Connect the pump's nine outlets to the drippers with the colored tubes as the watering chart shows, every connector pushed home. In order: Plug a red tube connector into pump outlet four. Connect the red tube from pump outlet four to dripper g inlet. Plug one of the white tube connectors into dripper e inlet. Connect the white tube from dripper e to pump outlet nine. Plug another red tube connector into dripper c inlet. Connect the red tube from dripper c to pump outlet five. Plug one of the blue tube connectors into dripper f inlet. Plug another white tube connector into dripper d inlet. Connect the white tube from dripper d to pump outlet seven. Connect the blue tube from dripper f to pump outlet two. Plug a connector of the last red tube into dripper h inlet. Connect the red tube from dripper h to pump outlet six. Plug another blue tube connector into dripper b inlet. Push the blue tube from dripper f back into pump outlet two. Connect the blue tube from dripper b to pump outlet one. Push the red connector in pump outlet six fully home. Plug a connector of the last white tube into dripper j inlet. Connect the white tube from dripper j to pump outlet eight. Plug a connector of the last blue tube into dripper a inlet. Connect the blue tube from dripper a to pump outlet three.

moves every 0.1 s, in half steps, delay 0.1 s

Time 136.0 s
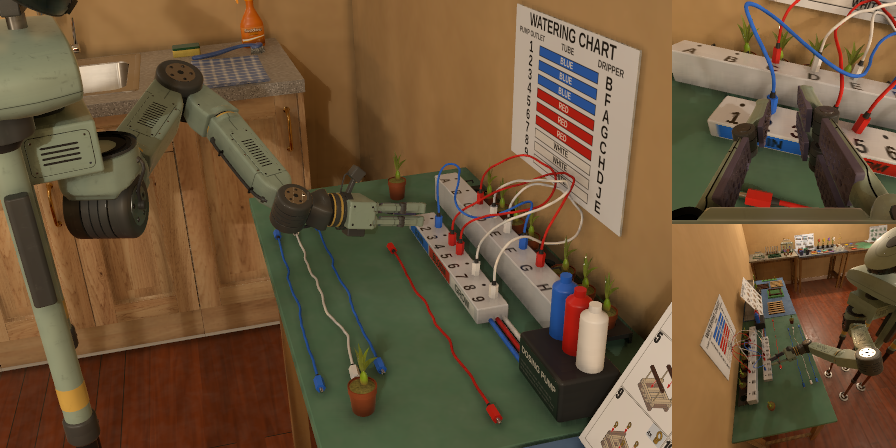C526 R526653584591526533538483409024e414597622

R513480425470484516500e568496479
R515482415470482518500e580524479
R517486407470482518500
R518488404472482517500
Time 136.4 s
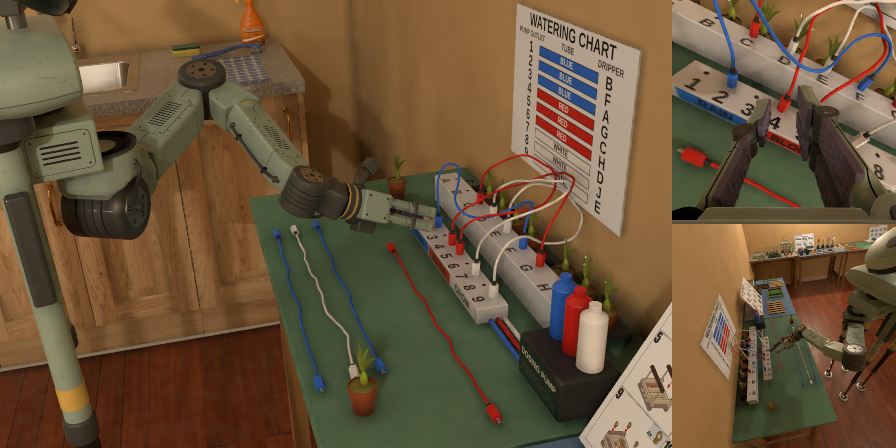C526 R529649568582545536552469420024e428596618

R519490398474480519500
R517492395474480519500
R514494391473480521500e595492423
R512496392475480522500e586486417
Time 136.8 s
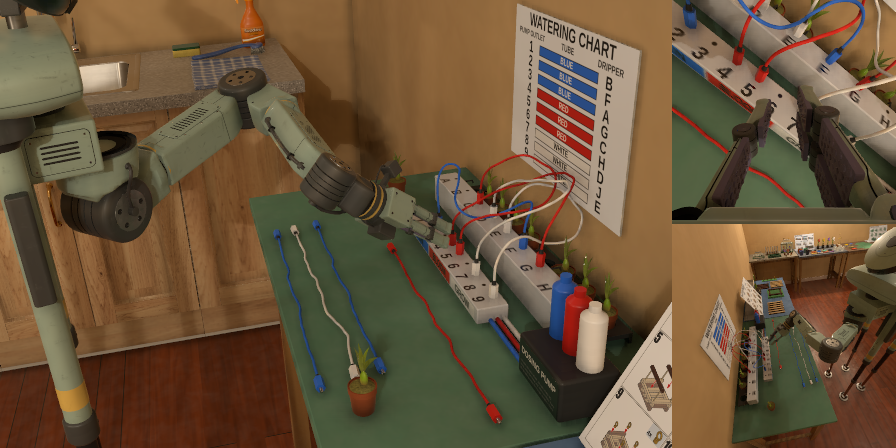C526 R533647545569563536567463436024e450598607

R512494390478482520500e581498414
R512498390475482522500e575512413
R512502392475480522500e567516414
R510502392476480520500
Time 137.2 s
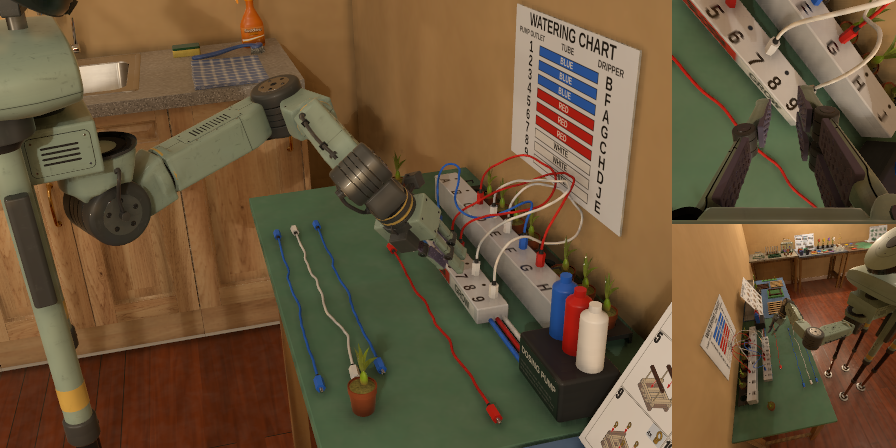C526 R536646522552579532581465453024e468598588

R508502391478480520500e551512410
R510504390475480522500e543504407
R512504392476480520500e534508411
R510504390476480520500e530518410
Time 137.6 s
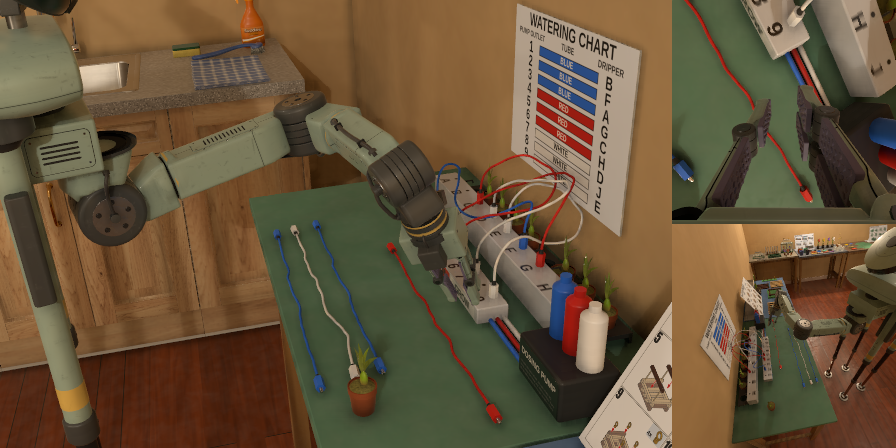C526 R538647501537590525591471470024e480600568

R511506394476480518500e526524411
R513508396474480517500e519522418
R512510400474480517500e515524417
R512512411474478517500e508520428
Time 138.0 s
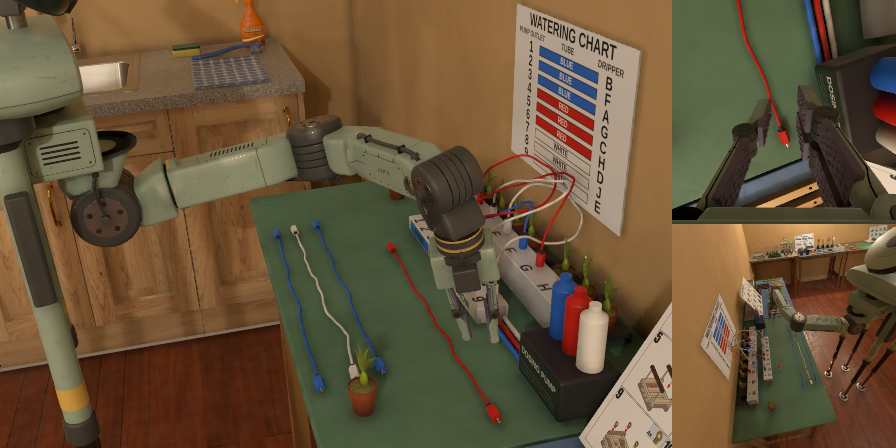C526 R541648475518598510598483492024e486604548

R514514421474478515500
R513516437474478515500
R509520455476480516500
R506514481486488509500
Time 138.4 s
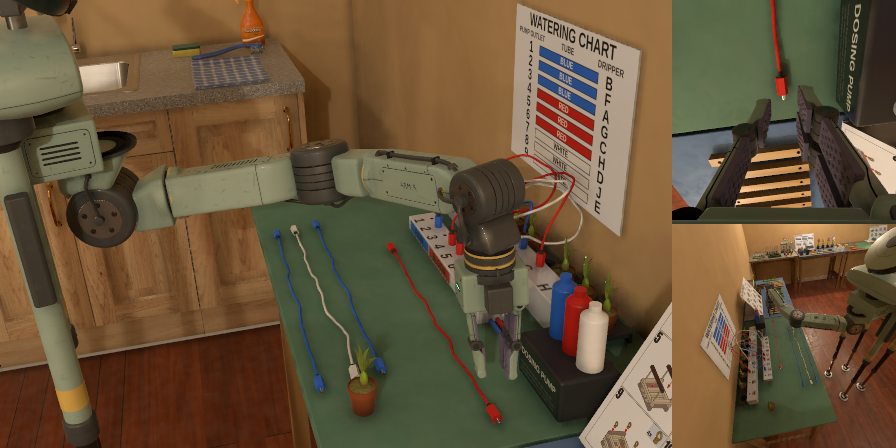C526 R543652459504600494599497510024e487609534

hold
R502500500498500500500
hold
R500500500
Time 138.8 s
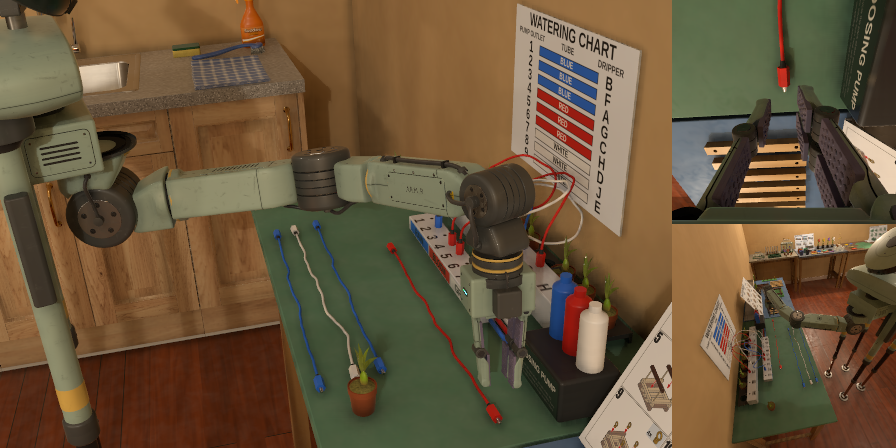C526 R543653457501599490599500514024e487611532

R500502502500500500497
R498522512504496501500
R496544522508494502500
R497554524510494502500
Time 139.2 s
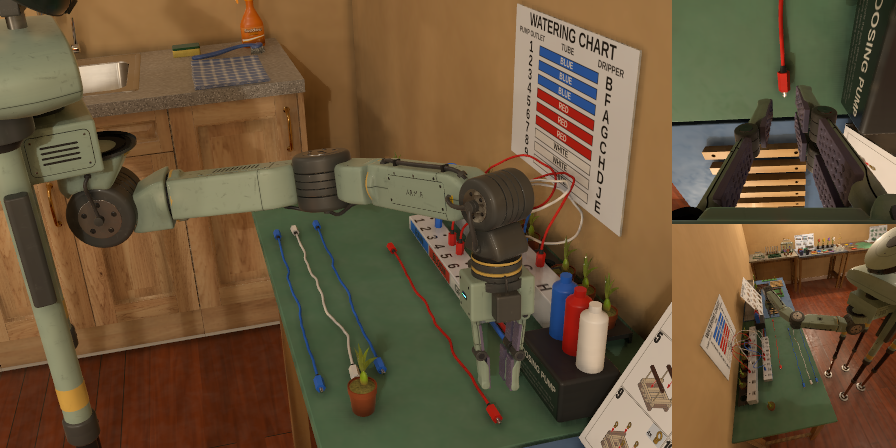C526 R543654458501600491599500515021e487612533

R498548522508494500500
R497542514506496501500
R499534504502498500500e502512502
R500530500e501510504
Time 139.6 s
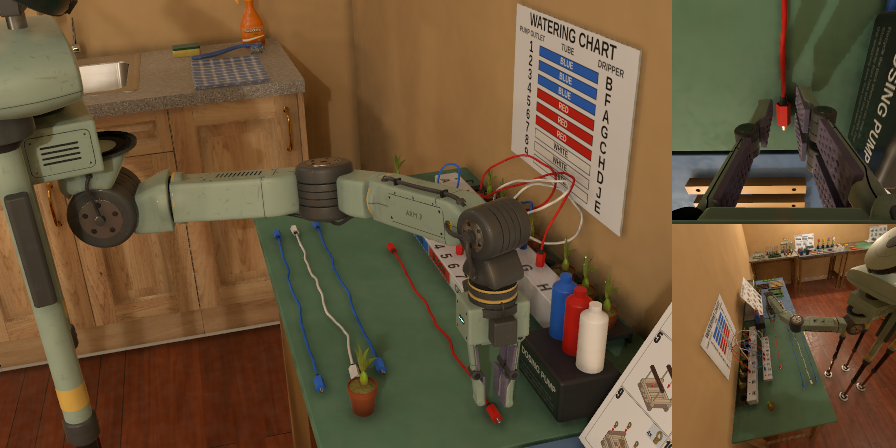C526 R542666463500600497598500519021e488617536

R500524500e501510504
R500516500e499508504
hold
hold
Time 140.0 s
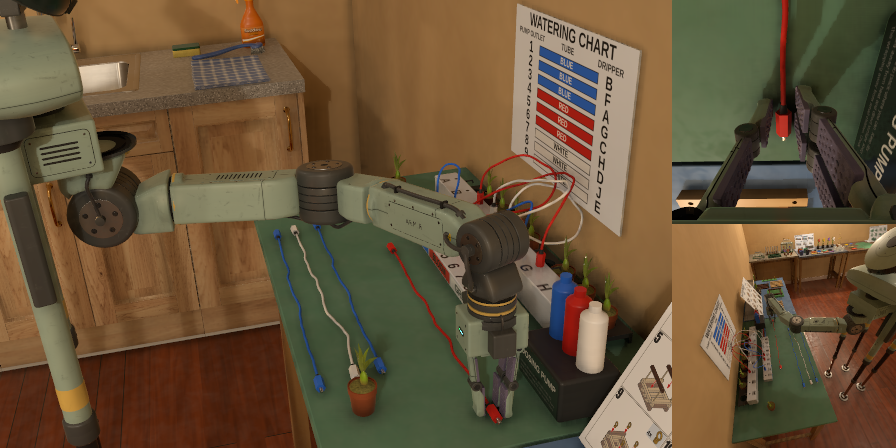C526 R542670462501600497598500519021e488619536

R500506500500500502479
hold
hold
hold
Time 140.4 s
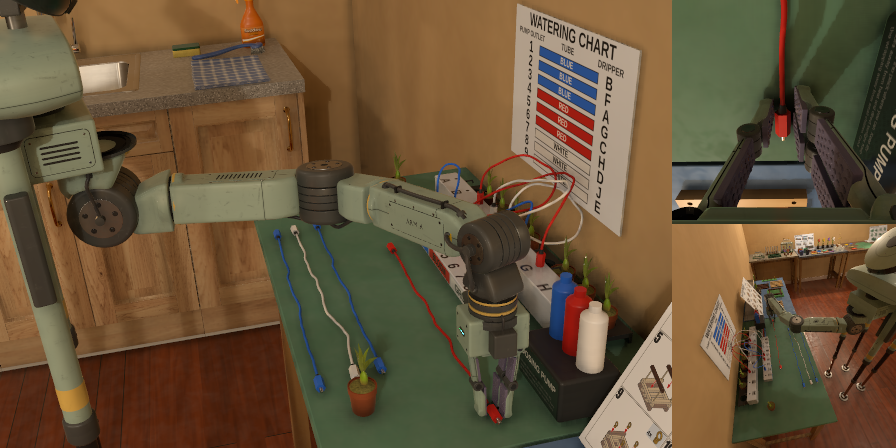C526 R543670463501600497598500519015e488619536

hold
hold
hold
hold
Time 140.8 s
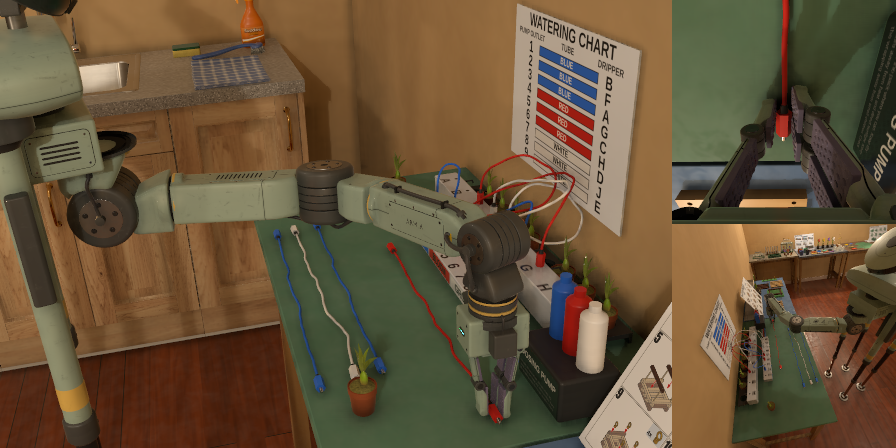C526 R543670463501600497598500519013e488619536

hold
hold
R499484506507510497500
R497464514516520493500
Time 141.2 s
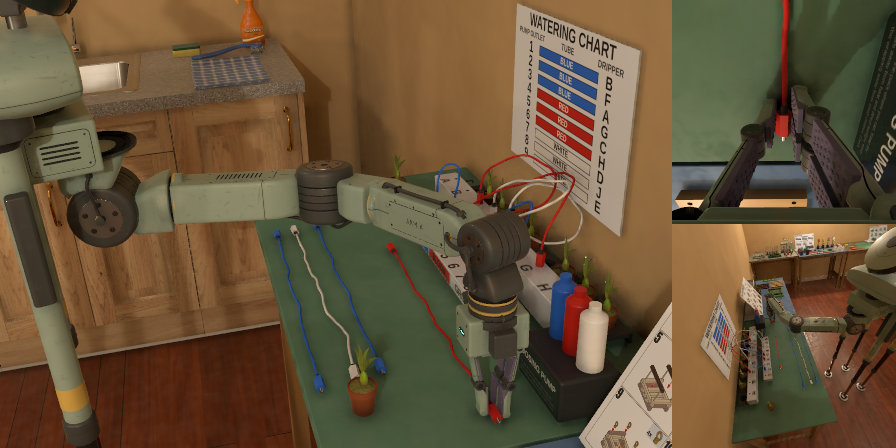C526 R542670463501600497598500519013e488619536

R495448525520526490500
R492448537522528490500
R494450548522528490500
R497454555522528490500e496458528
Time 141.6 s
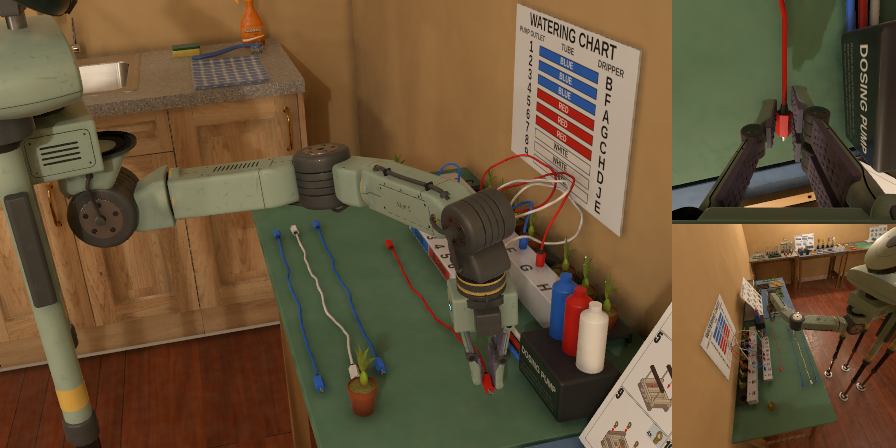C526 R541660468508599509600492501013e487612537

R498460559524528491500e491448535
R500464561523528488500e488442540
R502470562523528488500e485448542
R504474560523528488500e485460542
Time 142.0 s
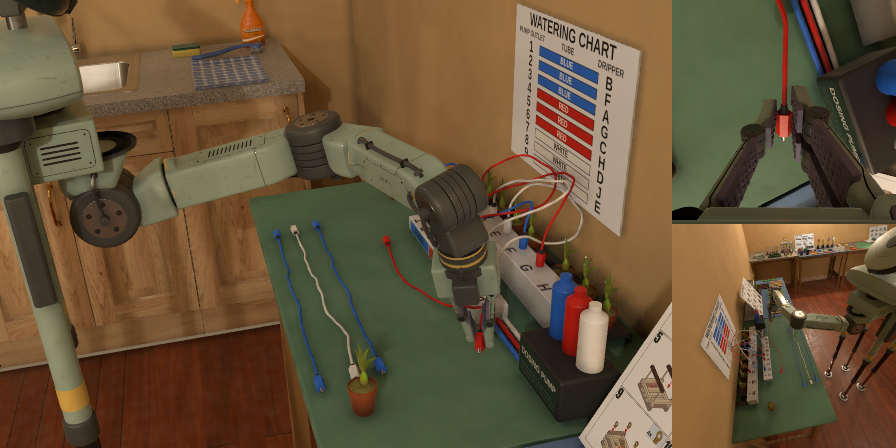C526 R541652480520595523596485478013e486602545

R507478557523528486500
R510482553523526486500
R510486549523524486500
R512488543522524484500
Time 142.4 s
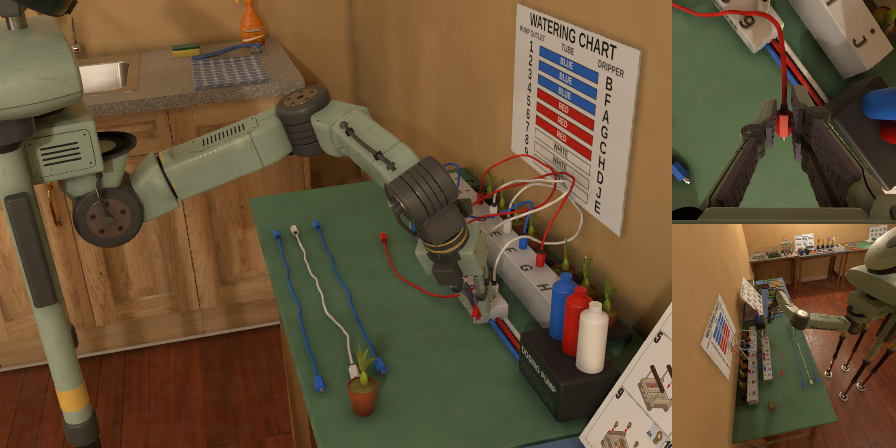C526 R543646494537586534586482453013e482594554

R510490539522524482500
R510494533524524482500e491492527
R509496526524524482500e491492523
R508498520524522482500e491486516
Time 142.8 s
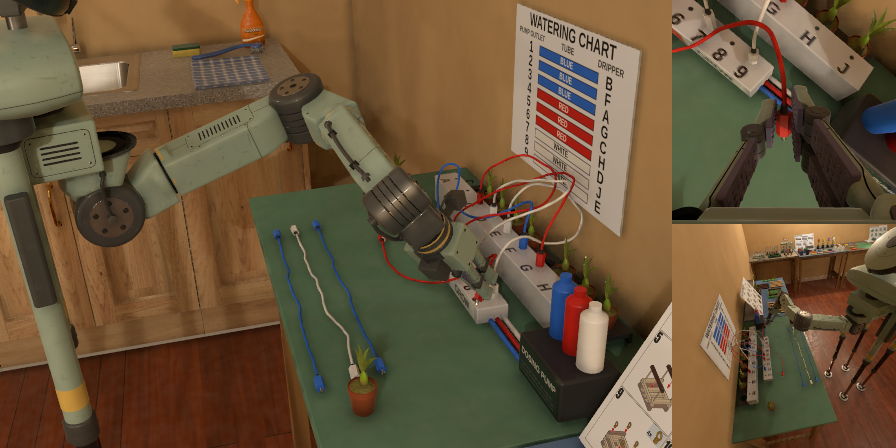C526 R545644502554574540574481435013e480591561

R505498513522522480500e490482510
R502498509523520478500
R501498506525520478500
R500500502525518478500
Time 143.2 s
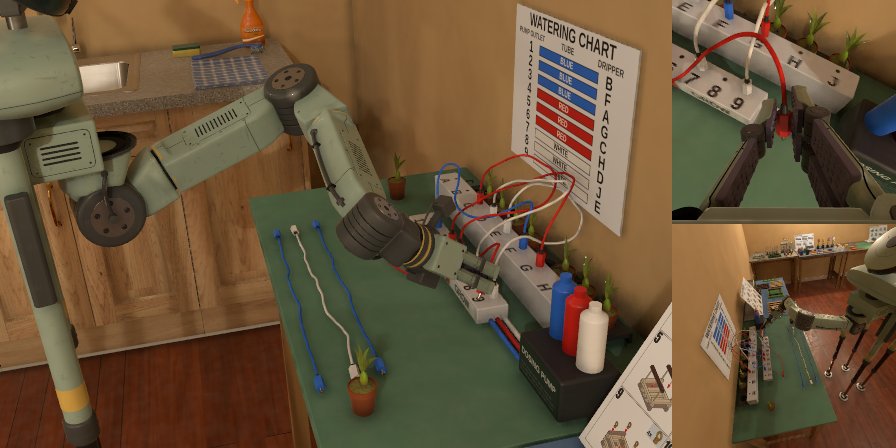C526 R546644505571557542559484421013e477588564

R498500498525516477500
R497500495526514475500e507504483
R498500498526512475500
R502502498526510475500
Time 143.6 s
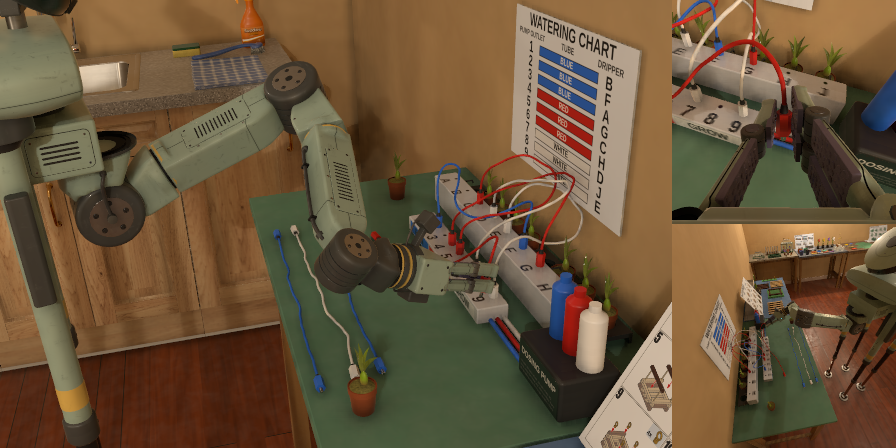C526 R545644505584535541547491412013e478586561

R508502500526508473500
R515504505524506474500
R539506518518504481500e509524494
R567506530511502488500e508538520
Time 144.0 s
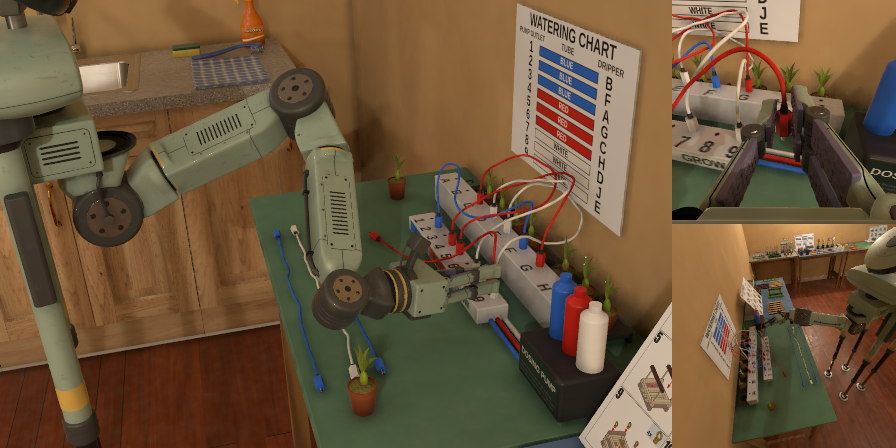C526 R548644505591511541541499409013e480588556

R586508540e503528523
R590508541e502522521
R583506535e503534525
R573506533e503536525
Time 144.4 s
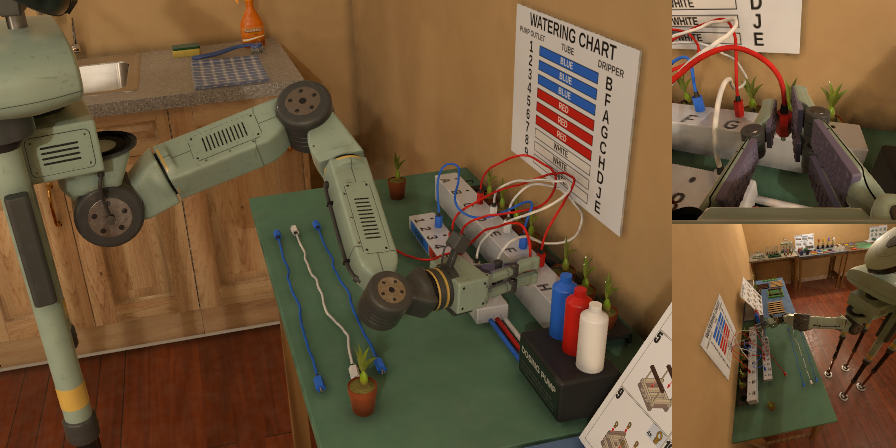C526 R566646513591506541541500409013e481594559

R560506528
R545504521
R524502511
hold
